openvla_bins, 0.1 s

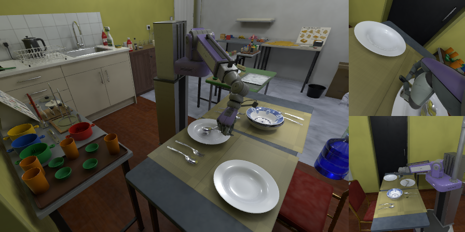R 267 93 852, 10 84 53, -69 44 -57, 0, tips 18 36 104, 20 57 104, 6 34 79, -9 30 72, -18 31 64. Base. Camera 609, -3 -85 -53

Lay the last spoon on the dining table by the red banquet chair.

131 130 126 130 127 129 0 128 128 128 128 128 128 128 128 128 128 128 128 128 128 128 128 128 128
